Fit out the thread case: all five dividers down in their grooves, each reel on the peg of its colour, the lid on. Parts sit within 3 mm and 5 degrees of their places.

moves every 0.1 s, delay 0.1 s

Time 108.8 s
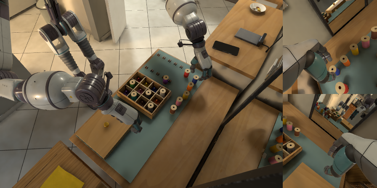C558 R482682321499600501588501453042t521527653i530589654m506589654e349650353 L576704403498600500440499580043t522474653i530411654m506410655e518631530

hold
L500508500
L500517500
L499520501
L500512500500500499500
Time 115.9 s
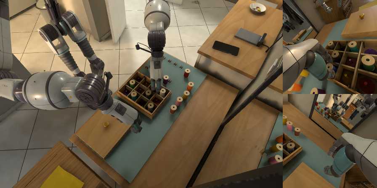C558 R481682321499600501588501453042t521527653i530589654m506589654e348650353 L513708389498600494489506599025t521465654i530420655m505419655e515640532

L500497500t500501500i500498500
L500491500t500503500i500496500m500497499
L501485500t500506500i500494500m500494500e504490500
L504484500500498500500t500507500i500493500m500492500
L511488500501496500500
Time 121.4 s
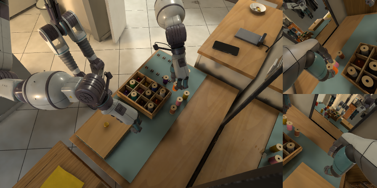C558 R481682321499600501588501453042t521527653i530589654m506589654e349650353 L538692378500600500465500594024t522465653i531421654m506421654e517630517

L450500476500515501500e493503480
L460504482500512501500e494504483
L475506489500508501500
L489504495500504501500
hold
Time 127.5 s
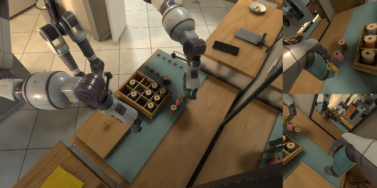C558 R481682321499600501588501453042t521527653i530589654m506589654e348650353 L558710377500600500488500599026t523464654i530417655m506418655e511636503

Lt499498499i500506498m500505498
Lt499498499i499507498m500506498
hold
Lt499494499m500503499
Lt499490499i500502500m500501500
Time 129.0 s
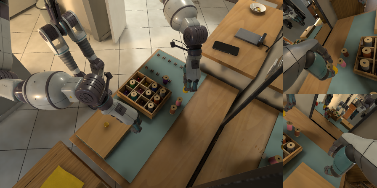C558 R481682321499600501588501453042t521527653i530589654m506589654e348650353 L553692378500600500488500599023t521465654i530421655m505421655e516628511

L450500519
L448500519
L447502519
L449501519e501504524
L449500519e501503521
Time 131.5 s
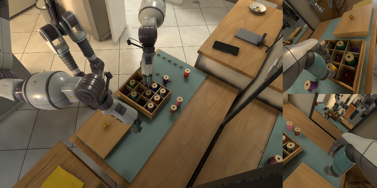C558 R482682321499600501588501453042t521527653i530589654m506589654e348650353 L502707398499600501488499599023t521465654i530421655m505421655e515639536

L500500500
hold
Lt499499499i500499500m501500500
Li500500499m501500500
L500499500t501500500i500500499m499500500
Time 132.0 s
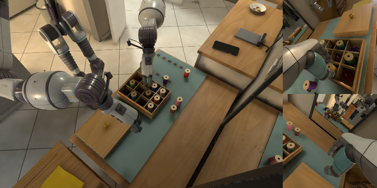C558 R481682321499600501588501453042t521527653i530589654m506589654e348650353 L502708398499600501489499599024t521465654i530421655m505421655e515640536

Lt501500500i500500501m499500500
L500498500t500501501i500499501m500499500
Lt500501500i500499500
L500497500t500503500i500497500m500497500
L500492500t500505499i500494499m500494499
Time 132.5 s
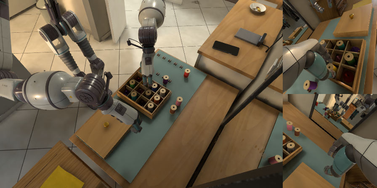C558 R481682321499600501588501453042t521527653i530589654m506589654e348650353 L502707398499600501488499599027t522467655i530419655m506419655e515640536

L500486499t500507499i500492499m500491499
L501485498t500505499m500494499
L504488496i500497500m500497500
L513493485
L522497473
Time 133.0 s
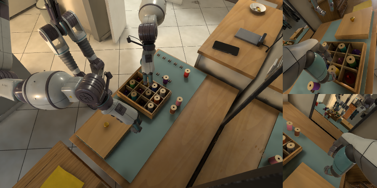C558 R481682321499600501588501453042t521527653i530589654m506589654e348650353 L502702397499600501489499599042t521474653i530411654m505411654e516637536

L529499463t500499500e500494466
L533500460499500499500e498493462
L534499458e496494460
L534499459e493496458
L534500459e491496456
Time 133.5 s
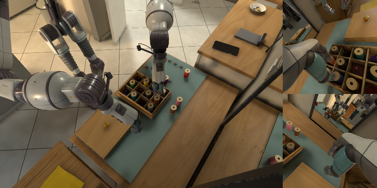C558 R482682321499600501588501453042t521527653i530589654m506589654e349650353 L516701379499600501489499599042t522473653i530411654m505411654e515635519

L535500459e489495454
L534500459e486494452
L531502461e483495452
L523505471
L515509482
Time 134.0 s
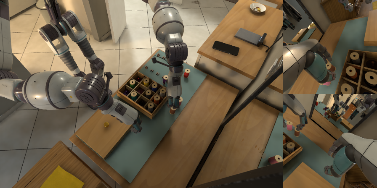C558 R481682321499600501588501453042t521527653i530589654m506589654e349650353 L533701359498600501489499599042t522473653i530411654m505411654e509632495

L508508493
hold
hold
hold
hold
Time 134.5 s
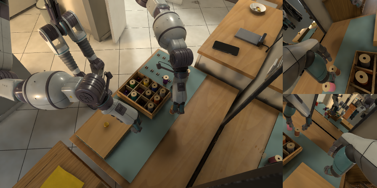C558 R482682321499600501588501453042t521527653i530589654m506589654e349650353 L537704354499600500489499599042t522473653i530411654m505411654e506632488

hold
L500509500
L500517500
L499519500
L500512499
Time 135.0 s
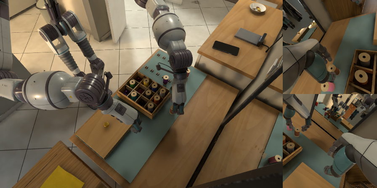C558 R481682321499600501588501453042t521527653i530589654m506589654e348650353 L537707354499600501489499599042t522473653i530411654m505411654e505634487

L500505499500500499500
hold
hold
hold
Lt501492500i500504501m500504501
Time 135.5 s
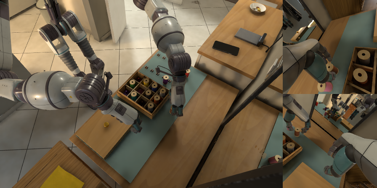C558 R481682321499600501588501453042t521527653i530589654m506589654e348650353 L537710354500600501489499599042t522473653i530411654m505411654e504636486

hold
Lt501492500m500504501
Li500505500m500505500
Li500506499m500506499
hold
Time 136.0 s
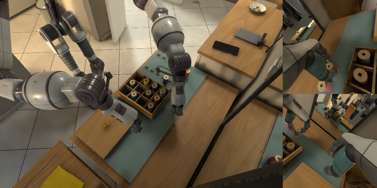C558 R481682321499600501588501453042t521527653i530589654m506589654e348650353 L537710354500600501489499599027t523464653i530417655m505417655e504635486

Lm500505499
Lt499497500i500503500m501506499
Lt499495499i500503500m501506498
Lt499493499m501506498
Lt499491498
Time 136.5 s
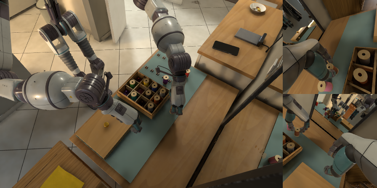C558 R481682321499600501588501453042t521527653i530589654m506589654e349650353 L537711354500600501489499599024t523465654i530421655m506421655e504635486

Lt499490498
L500499500
L500492500
L500482500
L500467500e510484506
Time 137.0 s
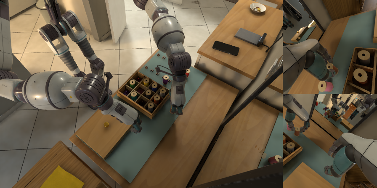C558 R481682321499600501588501453042t521527653i530589654m506589654e348650353 L537709354500600501488499599023t522464654i530421655m506421655e504635487

L499459500e512480507
L492463502e512483510
L482475505e510491513
L466488509e510499520
L455494513e509503524
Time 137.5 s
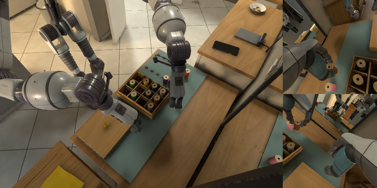C558 R481682321499600501588501453042t521527653i530589654m506589654e348650353 L532693355500600501488499599023t522464654i530421655m506421655e509628491

L445500515e507507524
L443500516e505507521
L443501516e503507517
L446501514e501508513
L459504511e500508508
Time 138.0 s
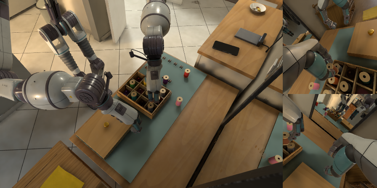C558 R481682321499600501588501453042t521527653i530589654m506589654e348650353 L505692363501600500488500599023t522464654i530421655m506421655e513631503

L473506507e499507504
L488505503e499503502
hold
hold
hold
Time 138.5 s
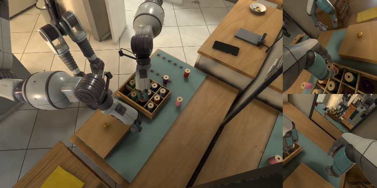C558 R482682321499600501588501453042t521527653i530589654m506589654e349650353 L495693366500600500488500599023t522464654i530421655m506421655e512633505

L500505501499500501500
L500509501
L500514501
L500514500500500501500
L500515500
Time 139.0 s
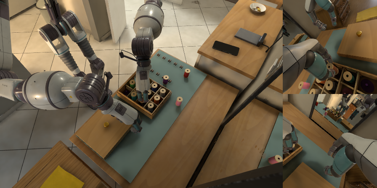C558 R481682321499600501588501453042t521527653i530589654m506589654e348650353 L495697366499600500489500599023t522464654i530421655m506421655e512635506

L499514500
L499514500
L500516500
L500517500
L500515500
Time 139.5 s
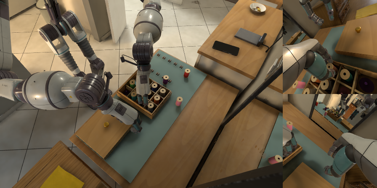C558 R481682321499600501588501453042t521527653i530589654m506589654e348650353 L495705366498600500488500599023t522464654i530421655m506421655e510639505

L500508500
hold
hold
hold
Lt499499500i500500499m500500499
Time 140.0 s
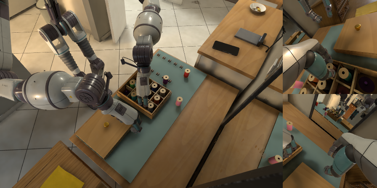C558 R481682321499600501588501453042t521527653i530589654m506589654e349650353 L495708366498600500489500599023t522464654i530421655m506421655e509641505

L500499500i500500499m500500499
Lt500500499i500500501m500501500
L500498500t501500500i500499501m500500501
Lt500501500
L500497500t500501500i500499499m500499499
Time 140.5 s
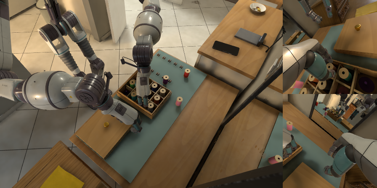C558 R481682321499600501588501453042t521527653i530589654m506589654e348650353 L495708366498600500489500599026t522466654i530420655m506419656e509641505

L500491500t500503499i500497499m500497499e504493500
L501484500t500506499i500494499m500494499
L504483500t499507500i500491500m500492500
L509488500i500494500
L526494500m500497500
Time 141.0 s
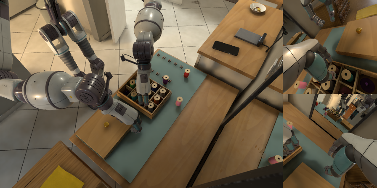C558 R481682321499600501588501453042t521527653i530589654m506589654e349650353 L495703366498600499489500599037t522471653i530414654m506413654e511638506

L544498500
L556500501
L558500501500500499500t500499500e504489499
L558500501e503489496
L558499501
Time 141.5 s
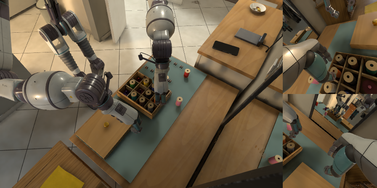C558 R482682321499600501588501453042t521527653i530589654m506589654e348650353 L519701366499600500489500599042t522474654i530411654m506410655e512634506

L557500501
L554501501
L542505500
L527510500
L512509500
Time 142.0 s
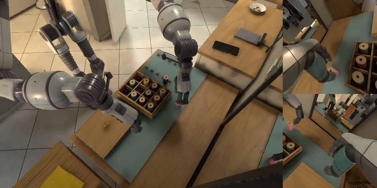C558 R482682321499600501588501453042t521527653i530589654m506589654e348650353 L545702366499600500489500599042t522473654i530411654m506410655e512632500

hold
hold
hold
L500509500
L500517500
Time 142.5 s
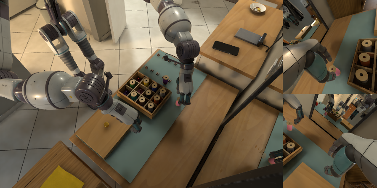C558 R481682321499600501588501453042t521527653i530589654m506589654e348650353 L547704367500600500489500599042t522473654i530411654m506410655e511632499

L499518500
L500511500
hold
hold
hold
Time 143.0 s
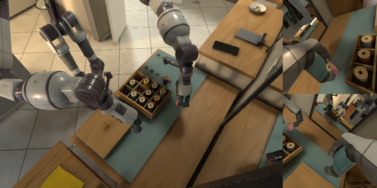C558 R481682321499600501588501453042t521527653i530589654m506589654e349650353 L547710367500600500489500599042t522473654i530411654m506410655e509635498

L500501500
hold
hold
Lt501491500i500504501m500504501
hold
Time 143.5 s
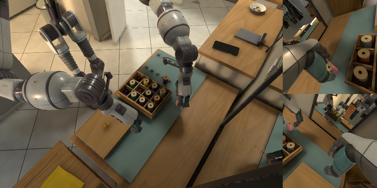C558 R481682321499600501588501453042t521527653i530589654m506589654e348650353 L547710367500600500489500599042t522473654i530411654m506411655e509635498

Lt501492500m500504501
Li500505500m500505500
Li500506500m500506499
Lm500505499
Li500503499m500506498
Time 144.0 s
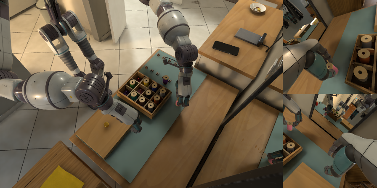C558 R481682321499600501588501453042t521527653i530589654m506589654e348650353 L547710367500600500489500599025t523464654i530419655m506418655e509635498

Lt499499499m500507498
Lm499507497
Lt498498499i500501500
Lt498495499m500505498
Lt498492498m501503499
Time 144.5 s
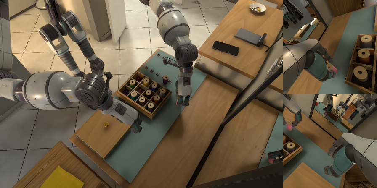C558 R481682321499600501588501453042t521527653i530589654m506589654e348650353 L547710367500600500489500599025t522467654i530421654m505422654e509635498

L500498500
L500491500e504492501
L500481500
L500467500
L499459501
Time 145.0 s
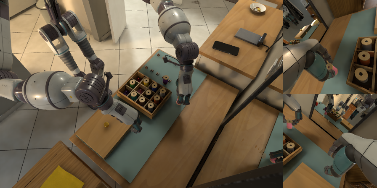C558 R482682321499600501588501453042t521527653i530589654m506589654e348650353 L547705366500600500489500599023t522465653i530421655m505421654e510633498

L492464503
L481475506501500500500
L465490513e510496524
L452496517e510500530
L445500520e508503531
